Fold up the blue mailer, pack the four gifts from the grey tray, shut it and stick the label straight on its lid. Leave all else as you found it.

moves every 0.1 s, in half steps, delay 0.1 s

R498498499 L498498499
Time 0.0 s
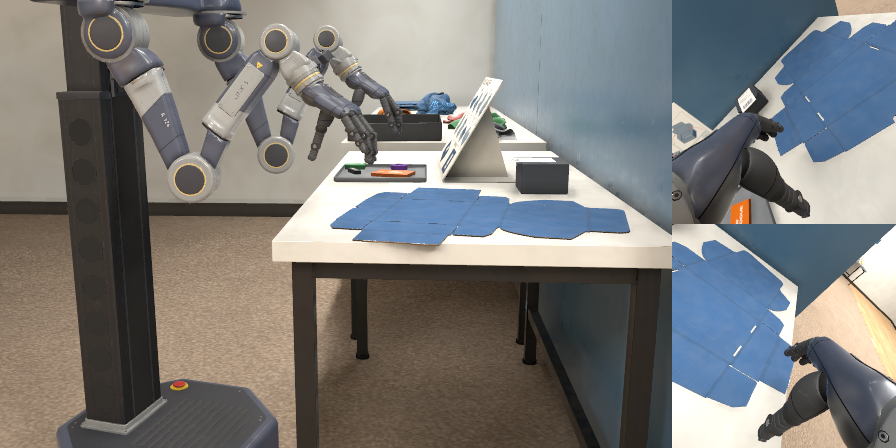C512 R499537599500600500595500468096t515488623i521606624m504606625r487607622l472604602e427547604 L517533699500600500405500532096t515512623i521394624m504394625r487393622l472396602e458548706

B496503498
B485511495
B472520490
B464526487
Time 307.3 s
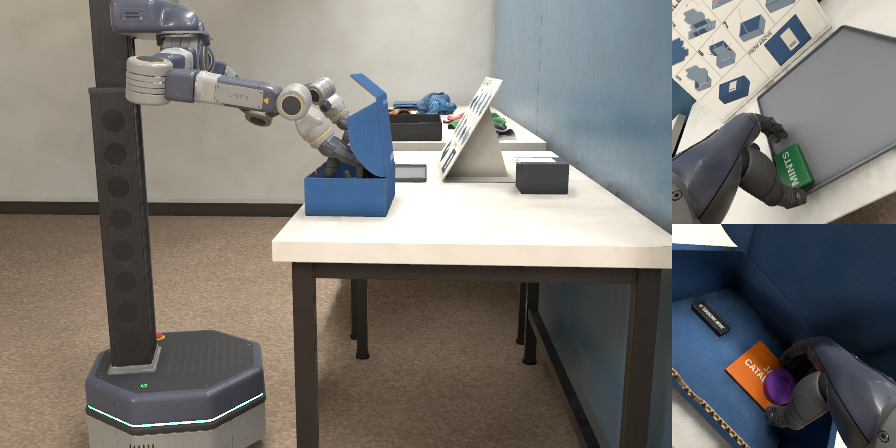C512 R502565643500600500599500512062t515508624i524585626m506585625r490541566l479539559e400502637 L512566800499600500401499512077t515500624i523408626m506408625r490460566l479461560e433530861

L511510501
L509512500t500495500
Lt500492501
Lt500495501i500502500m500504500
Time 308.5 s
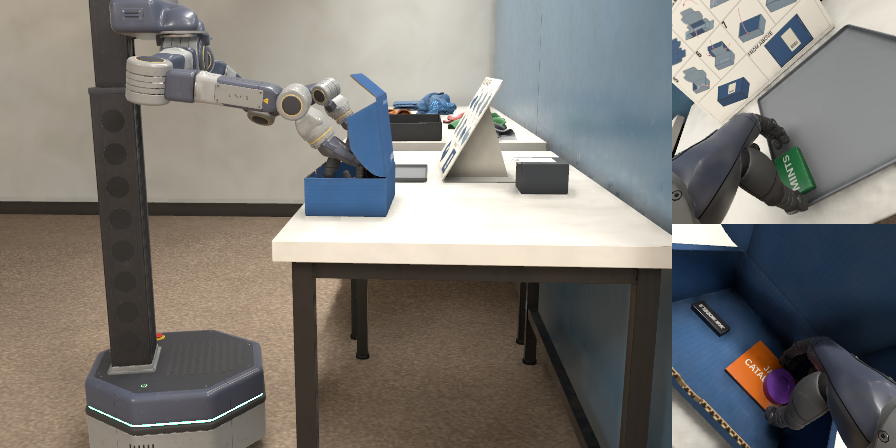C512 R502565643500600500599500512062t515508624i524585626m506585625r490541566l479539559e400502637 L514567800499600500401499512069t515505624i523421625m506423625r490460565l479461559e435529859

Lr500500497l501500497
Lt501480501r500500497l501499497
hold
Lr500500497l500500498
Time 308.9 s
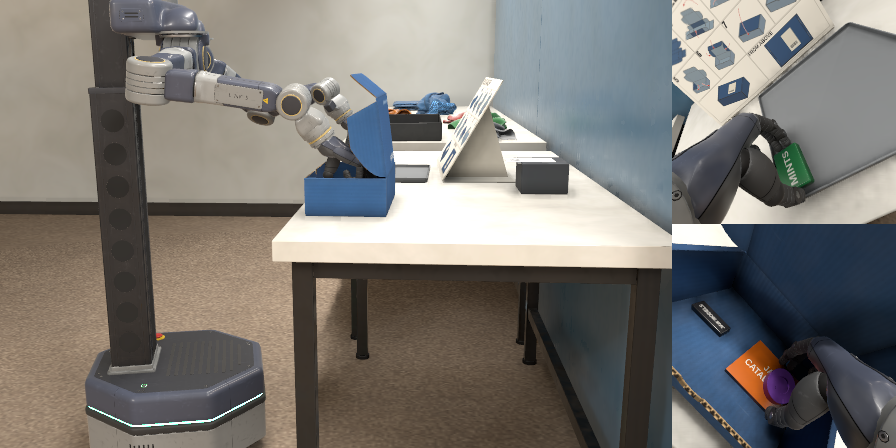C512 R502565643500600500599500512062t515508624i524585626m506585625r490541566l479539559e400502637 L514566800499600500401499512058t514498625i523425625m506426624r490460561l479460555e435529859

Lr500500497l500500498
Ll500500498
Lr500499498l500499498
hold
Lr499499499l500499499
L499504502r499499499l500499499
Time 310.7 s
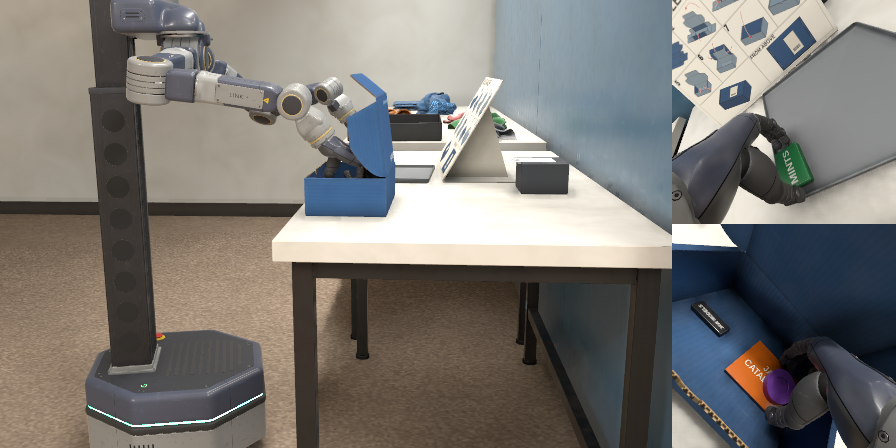C512 R502565643500600500599500512062t515508624i524585626m506585625r490541566l479539559e400502637 L517566800500600500401500512064t514498625i523419625m506420625r490458556l478458551e436529858

L497502501t501503500
L497508501t501503500
L497514501
L496514503t501503500
Lt501500499i500503500m500502500r500502510l501503509
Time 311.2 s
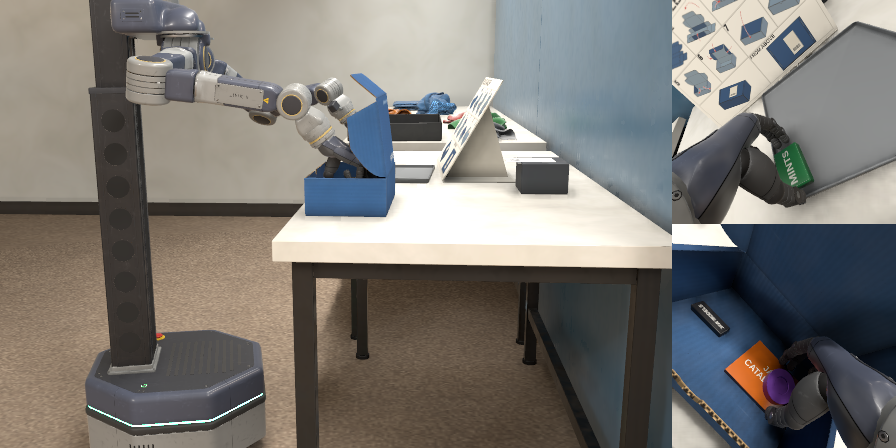C512 R502565643500600500599500512062t515508624i524585626m506585625r490541566l479539559e400502637 L517566799500600500401500512066t514500625i523419625m506419625r490458556l478458551e436529858

Lt501492499
hold
Lt501488500m500501501
Lt501496501
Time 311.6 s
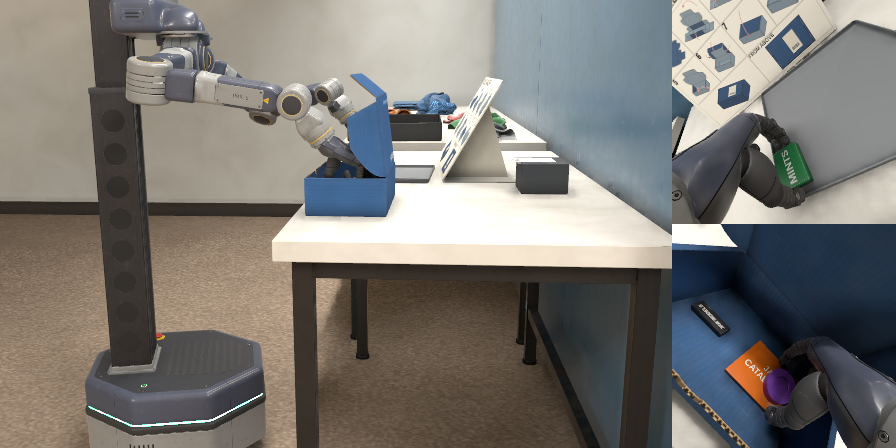C512 R502565643500600500599500512062t515508624i524585626m506585625r490541566l479539559e400502637 L517567800499600500401499512061t514497624i523422625m506421625r490460566l479461560e436529858

Lt501491501i500503500m500503500r500500499l500500499
Lt501485501i500507500m500506499r500500497l501500497
Lt502479499i500509499m500509498
Lm500507498r500500497
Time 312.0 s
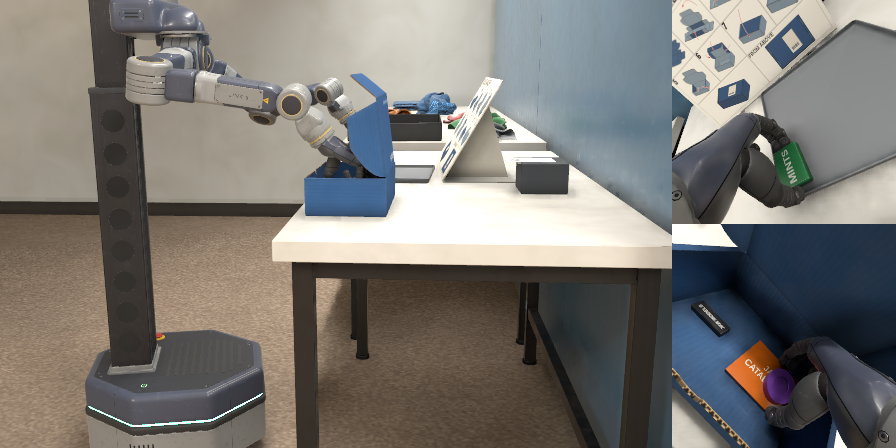C512 R502565643500600500599500512062t515508624i524585626m506585625r490541566l479539559e400502637 L517566800499600500401499512057t514496624i524425625m506424625r490460564l479461558e436529858

Lt502478499i499507499m500507498r500500497l501500497
Li499507499
Lr500500497
Lr500499497l500500498
L499510502l500500498
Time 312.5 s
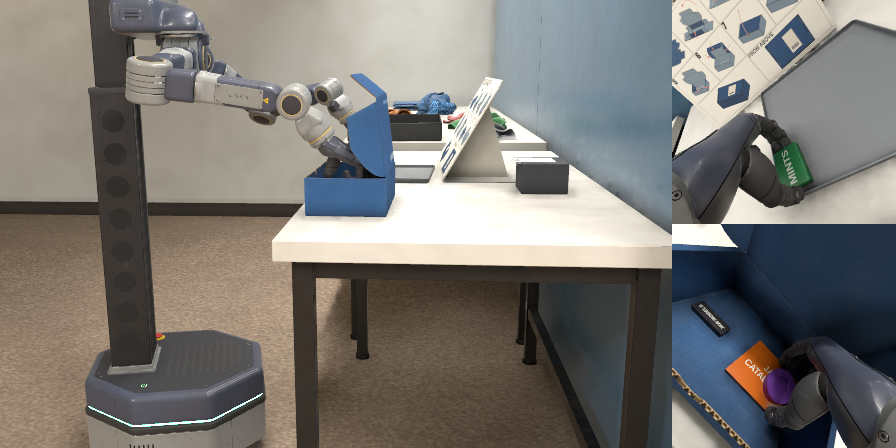C512 R502565643500600500599500512062t515508624i524585626m506585625r490541566l479539559e400502637 L517566800499600500401499512056t514496624i523426625m507425625r490460560l480461555e436529858

L491510504
L482508504r500499498l500499499
L475508505
L474506507e482508513
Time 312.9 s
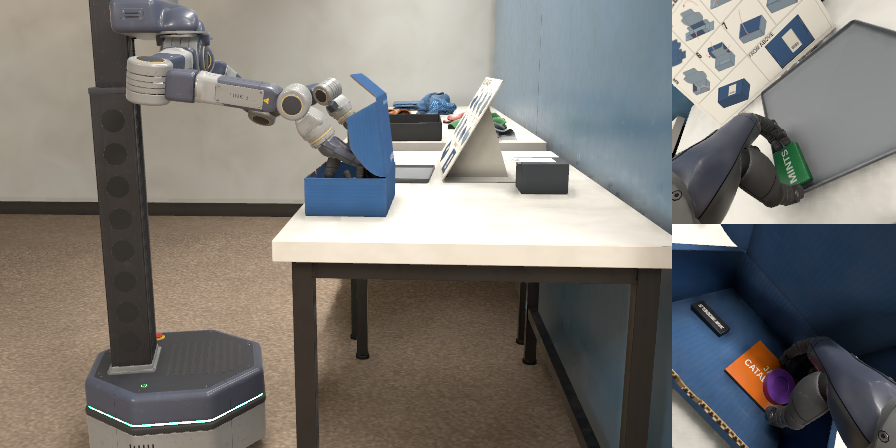C512 R503565643500600500599500512062t515508624i524585626m506585625r490541566l479539559e400502637 L515566800500600500401500512055t514493624i524424625m507423625r490459558l479461553e434530859

L481500506t502482499i499510498m499509498r499499499l500499499e490500511
L489494503
L498488499
L503484495r500499499l500499499
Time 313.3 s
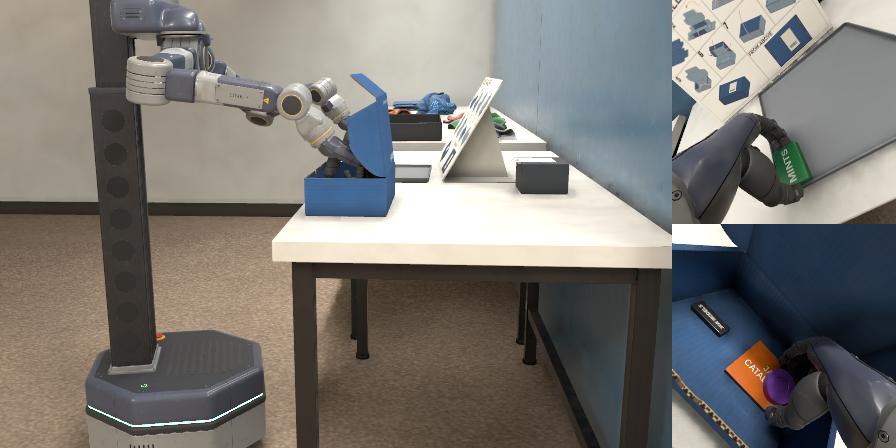C512 R502565643500600500599500512062t515508624i524585626m506585625r490541566l479539559e400502637 L512566800500600500401500512055t514493624i524424625m506423625r490458557l478459552e433530861

L511488488
L516494481
L521498477
L520498479
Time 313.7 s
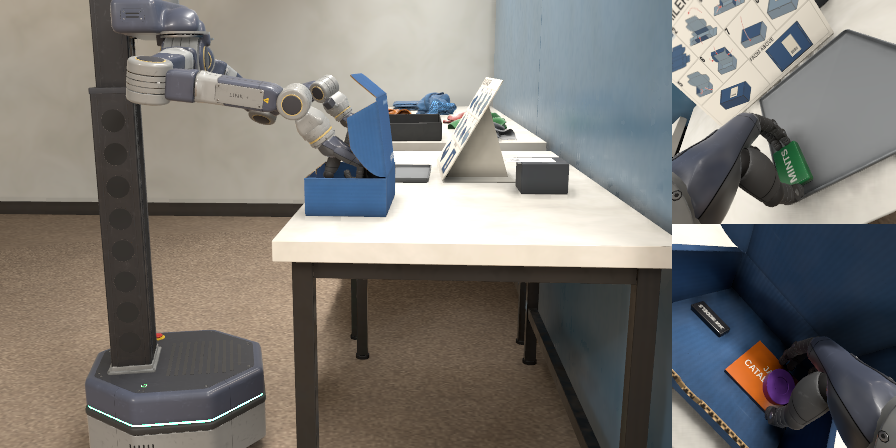C512 R502565643500600500599500512062t515508624i524585626m506585625r490541566l479539559e400502637 L515564797500600500401500512055t515493624i524424625m506423625r490457556l478459551e438528857

L511498488
hold
hold
hold
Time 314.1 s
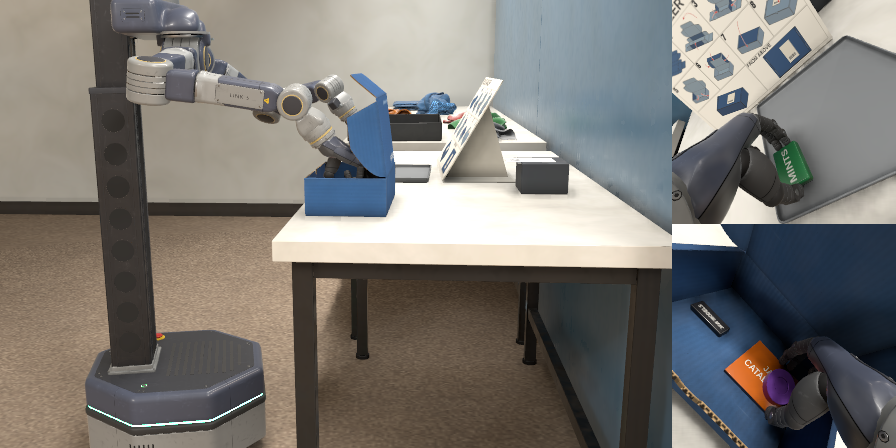C512 R502565643500600500599500512062t515508624i524585626m506585625r490541566l479539559e400502637 L518564795500600500401500512055t515493624i524424625m506423625r490457556l478459551e439528856

hold
hold
hold
L497500501
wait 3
L499508502
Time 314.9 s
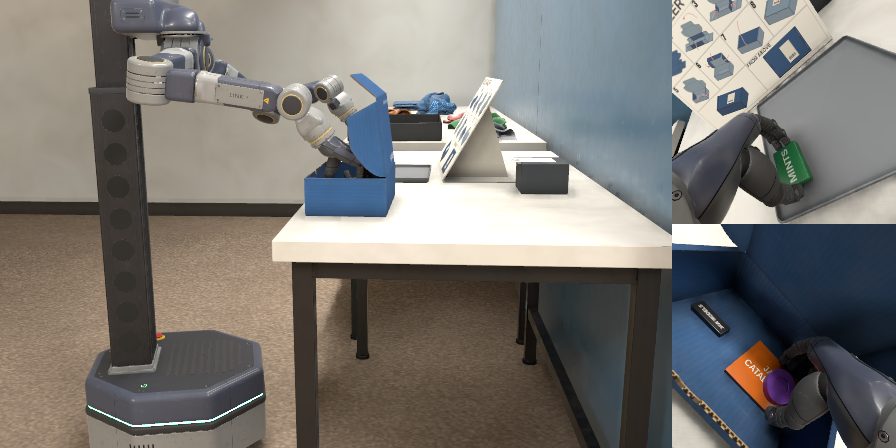C512 R502565643500600500599500512062t515508624i524585626m506585625r490541566l479539559e400502637 L518564795500600500401500512055t515493624i524424625m506423625r490457556l478459551e439528856

L499516502t500486500i499507499m500506499
L497512501t500495500i500503500m500502500
Lt500501500i500499500m500499500
Lt500502500i500498500m500498500
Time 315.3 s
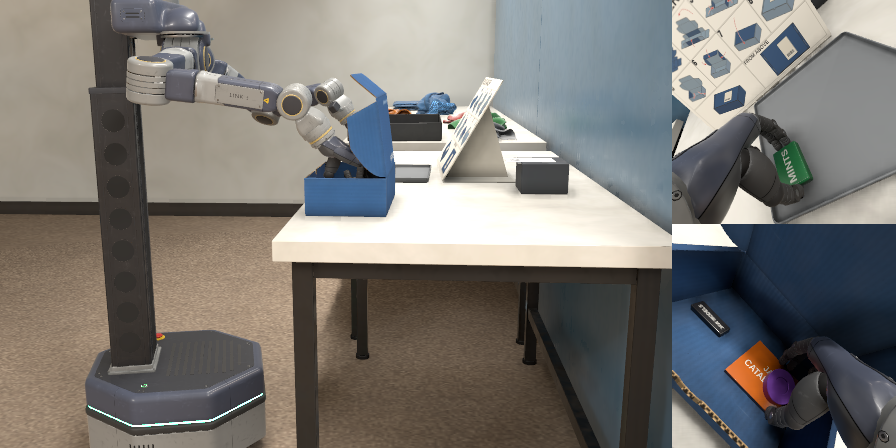C512 R502565643500600500599500512062t515508624i524585626m506585625r490541566l479539559e400502637 L518566794500600500401500512058t514495624i524423625m506422625r490457556l478459551e439529856

Lt500503500i500497500m500497500
Lt500504500i500496500m500496500
Lt500506500i500488500m500489500r500500503l500501504
Lt501502500m500490500r500501504l500501503
Lt501498500r500502507l501502506
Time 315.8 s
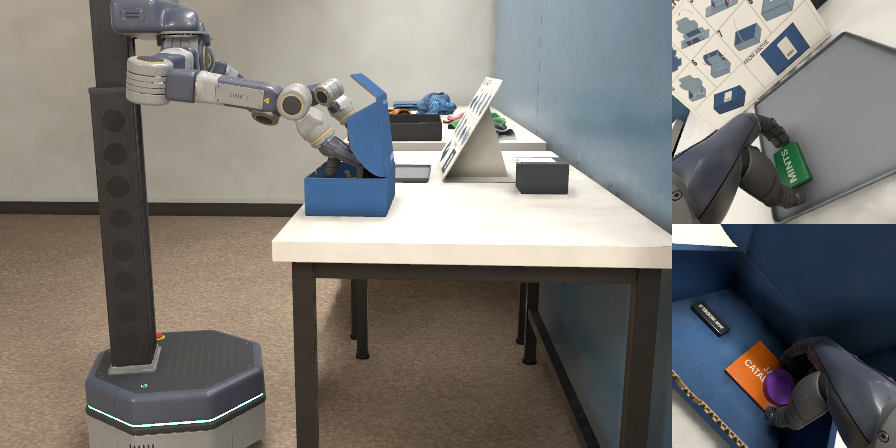C512 R502565643500600500599500512062t515508624i524585626m506585625r490541566l479539559e400502637 L518566794500600500401500512074t514501624i524412625m506413625r490458558l478459553e439529856

Lm500497500r500501504l500500503
Lt500497500r500499503l500500503
L494504503r500500502l500500502
L489510503r500500502
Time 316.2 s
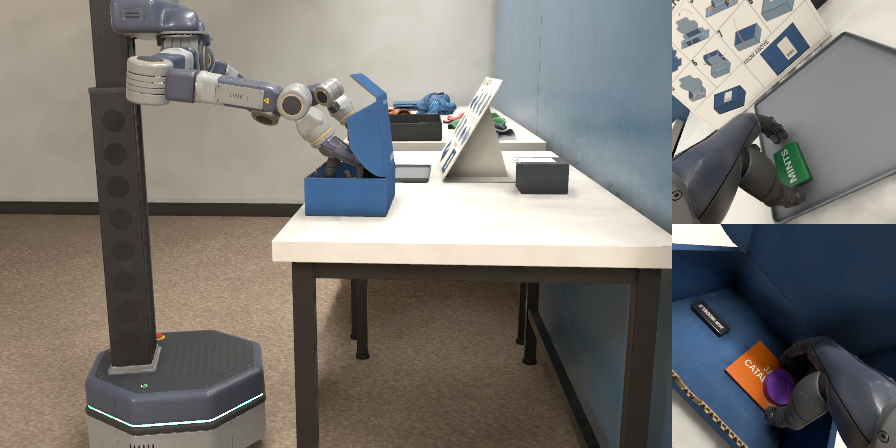C512 R502565643500600500599500512062t515508624i524585626m506585625r490541566l479539559e400502637 L517567795500600500401500512073t515497624i523410625m506410625r490458563l478460557e438529856

hold
Lr500500501l501500501
Lr500501501
Lt500491500i500509500m500508500r500501502l501501501
Lt500497500i500502500m500501500r500501501
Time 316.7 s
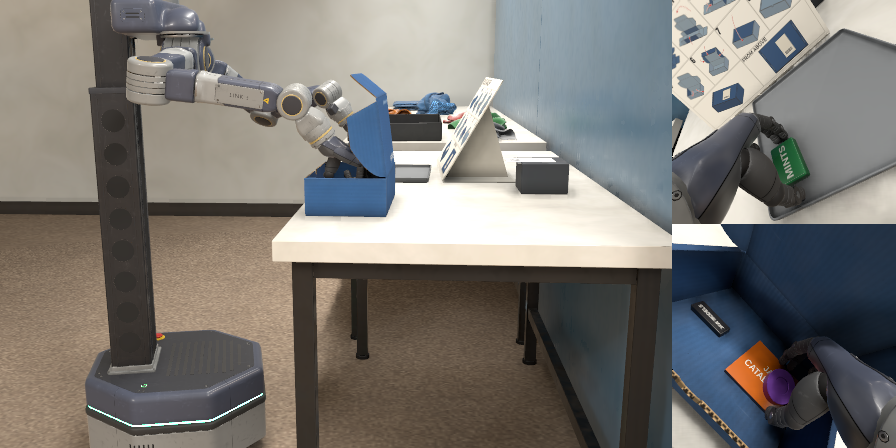C512 R502565643500600500599500512062t515508624i524585626m506585625r490541566l479539559e400502637 L517568795500600500401500512070t515496624i523411625m506411625r490459565l479461559e438530856

Lt500492500i500504500m500504499r500500499l500500499
Li500505500m500505500r500500501l500500501
Li500505500m500505500r500500501l500500501
Lt500496500i500505500m500505500r500500501l500500501
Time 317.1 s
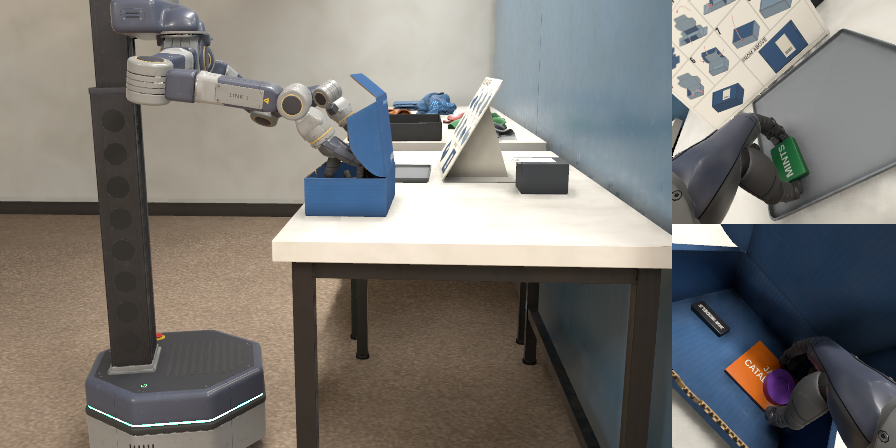C512 R502565643500600500599500512062t515508624i524585626m506585625r490541566l479539559e400502637 L517568795500600500401500512058t515490624i524417625m506417625r490460566l479461560e438530856

Li500501500m500501500
Lt500489499i500504500m500504499r500500497l500499498
Lt501482498i499507500m500506499l501500497
Lt501482498i499508500m500507499r500500497l501500497
Lt501482498i499510499m500509499r500500497l501499497
Lr500500497l501500497
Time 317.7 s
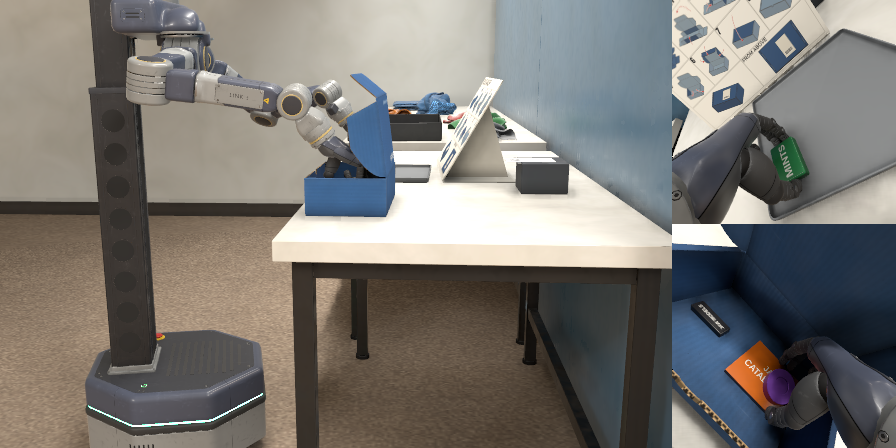C512 R502565643500600500599500512062t515508624i524585626m506585625r490541566l479539559e400502637 L517568795500600500401500512055t515487624i523417626m506417625r490460563l479461557e438530856

Lm500510498r500500497l500500498
Lr500500497l500500498
hold
Re501516503 Lr500499497l500499498
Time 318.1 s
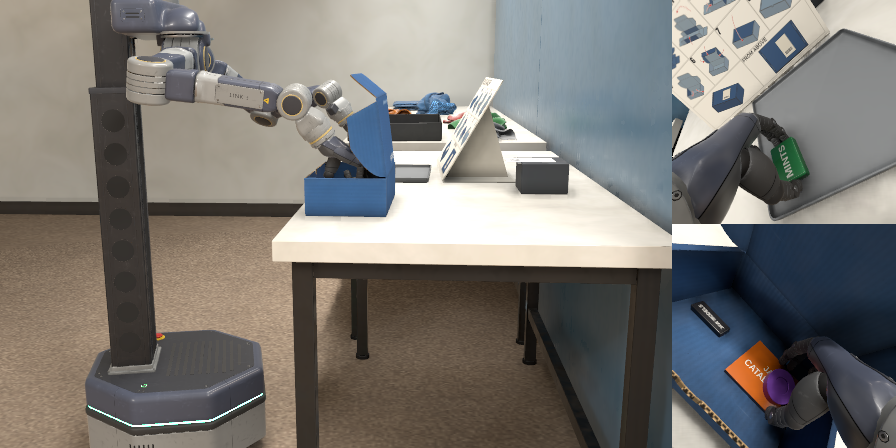C512 R502565643500600500599500512062t515508624i524585626m506585625r490541566l479539559e400502637 L517568795500600500401500512055t515488624i523418625m507418625r490460559l479460554e438530856

Re495546509
Re496568516
Re501574521 Lr500499499l500499498
Re508572524
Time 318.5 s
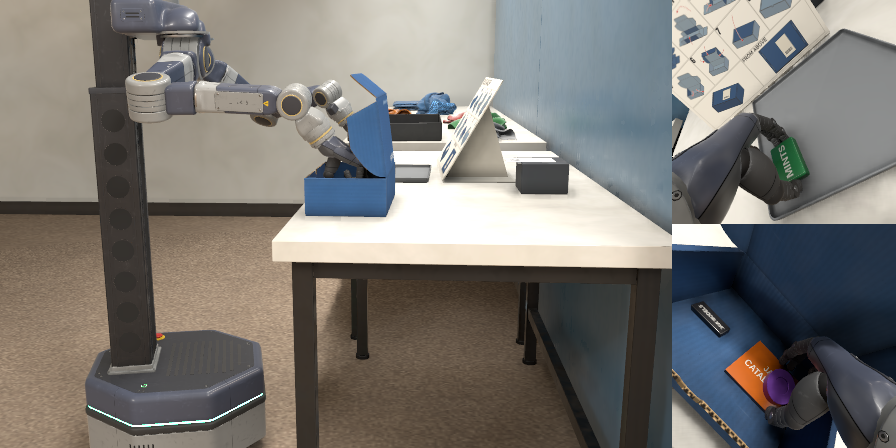C512 R502565643500600500599500512062t515509624i524585626m506585625r490541566l479539559e399514640 L517568795500600500401500512055t515488624i523418625m507418625r490459557l478459552e438530856

Re510570528
Re516568531 Lr499499499
Re518566534
Re522560536
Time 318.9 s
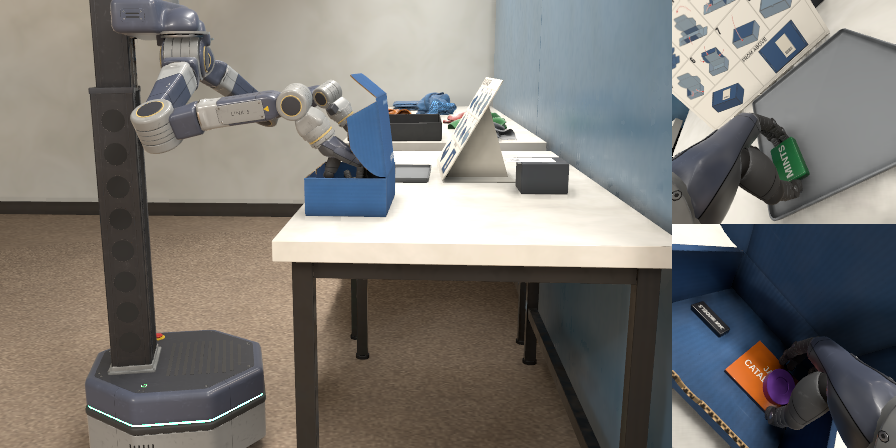C512 R502565643500600500599500512062t515509624i524585626m506585625r490541566l479539559e402529647 L517568795500600500401500512055t515488624i523418625m507418625r490458556l478459551e438530856

Re525556538
Re529552540
Re531546541
Re533542540
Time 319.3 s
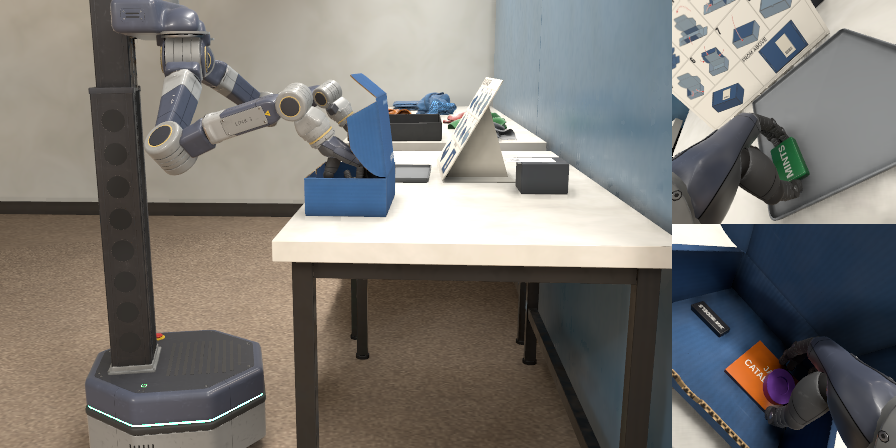C512 R502565643500600500599500512062t515509624i524585626m506585625r490541566l479539559e407541656 L517568795500600500401500512055t515488624i523418625m507418625r490458556l478459551e438530856

R499482502e533526528 L497492501
R499444502 L499474502500498500500
R495414504 L502450501e519472503
R489408512 L502426501e524460506
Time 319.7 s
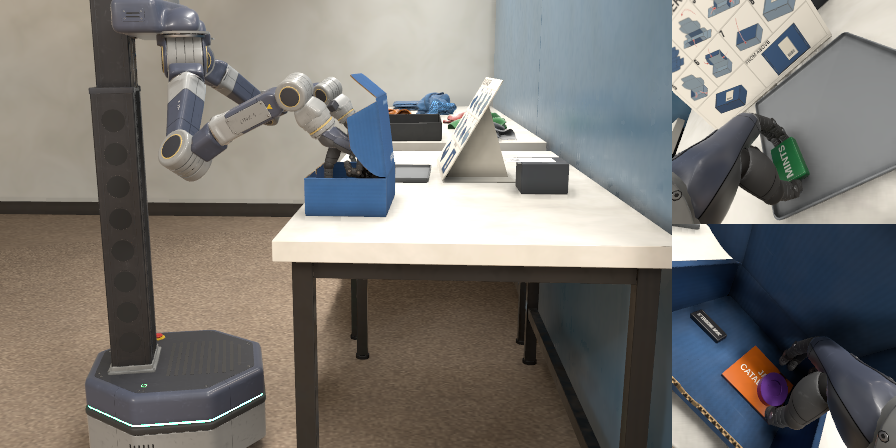C512 R502555643500600500599500512062t515509624i524585626m506585625r490541566l479539559e412541657 L517563795500600500401500511055t515488624i523418625m507418625r490458556l478459551e439527856

R477424531 L498412508e521458507
R460456556 L498412526500498500500e513458514
R448480574 L497426548500496500500
R442490580 L500454574499496502500t502481497r500499500
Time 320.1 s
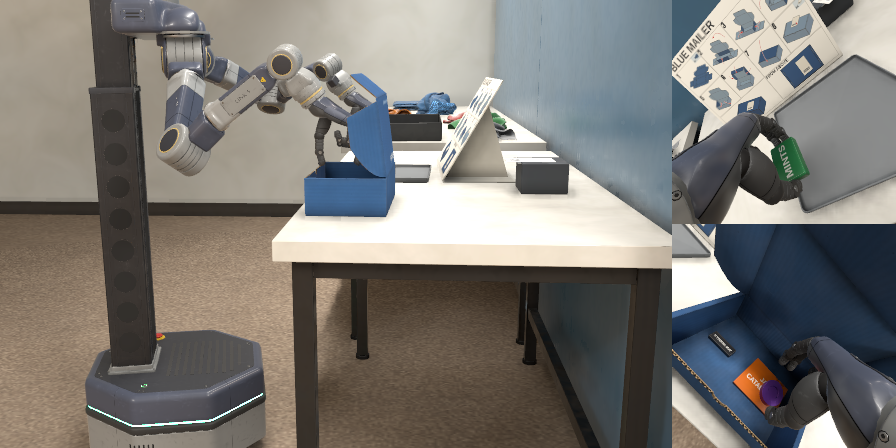C512 R495544654500600500599500512062t515509624i524585626m506585625r490541566l479539559e410541656 L517545800501600500400501510055t515488624i523418625m507418625r490458556l478459551e442519860

R442490580502498501500 L499478592499494502500
R441490582 L500490599500494500500e460500542
R441490582 L498492598500494500500e459498540
R441492580 L498492598500494500500e459500535
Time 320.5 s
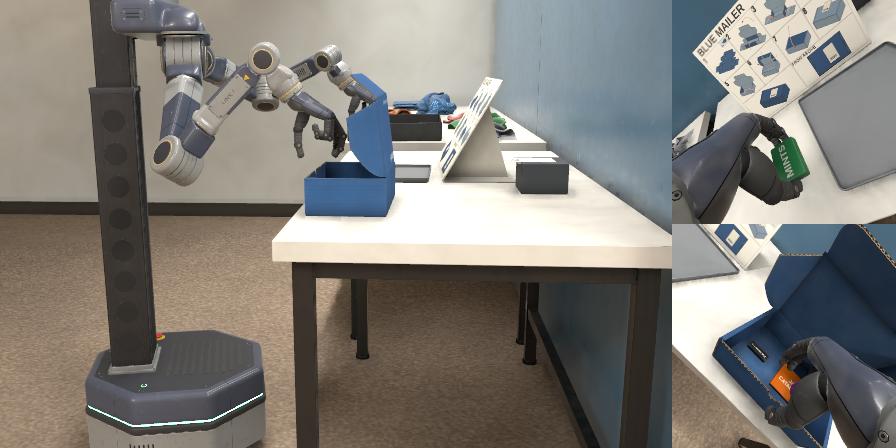C512 R482542671500600500599500513062t515509624i524585626m506585625r490541566l479539559e405548663 L517541820500600500400500505055t516488624i523418625m507418625r490457556l478459551e433518868

R441492580 L498494582500494500500e468498526
R442492580500498500500 L499498545
R451492567e494508511
R473496535e497500501
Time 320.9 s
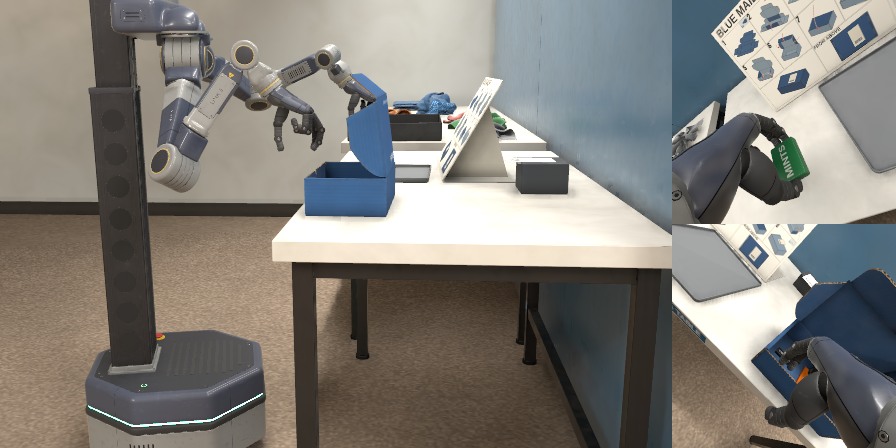C512 R470540687501600499599499513062t515509624i524585626m506585625r490541566l479539559e403552668 L517541832500600500400500503055t516488624i523418625m507418625r490457556l478459551e429518872

Re503498499 L498498499
hold
hold
hold
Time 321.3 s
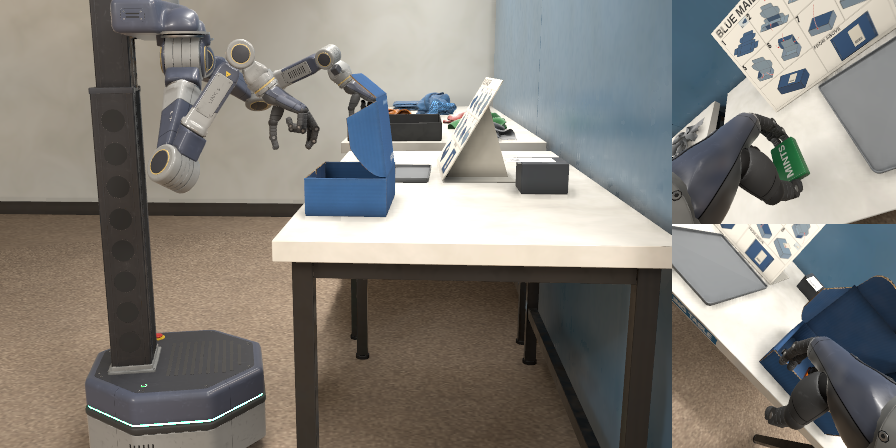C512 R469540688500600500599500514062t515509624i524585626m506585625r490541566l479539559e403552668 L517541831500600500400500503055t516488624i523418625m507418625r490457556l478459551e429518872

hold
L498498499 B499494493
B498483479
R498500495502500501500 B496469462
B495457448
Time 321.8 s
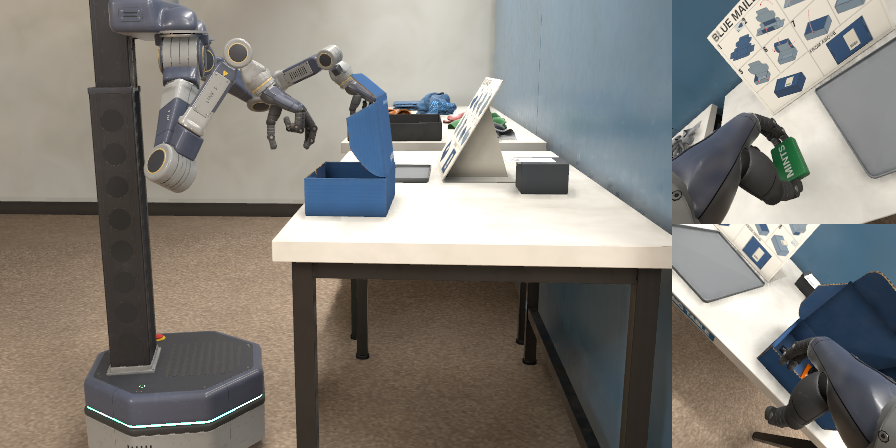C512 R466540681500600499600500510062t515509624i524585626m506585625r490541566l479539559e397552659 L520541822500600499400500507055t516488624i523418625m507418625r490457556l478459551e436518862

B493449438
Lt500482498m499509499 B492445434
B491446434
R495498504 B492451439
